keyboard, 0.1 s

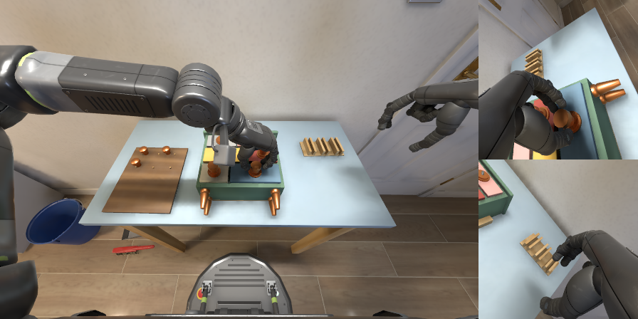R 344 239 248, 0 100 0, -33 0 94, 55, tips 15 12 125, 24 81 125, 6 82 125, -10 40 66, -22 39 59. L 42 332 234, -1 100 1, -97 -1 -24, 31, tips 15 -24 125, 24 -69 125, 7 -69 125, -10 -41 63, -22 -39 56. Base. Head 0 46. Camera 469, 0 80 60, 100 0 0

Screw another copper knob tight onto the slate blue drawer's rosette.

L> f1 q8 x1
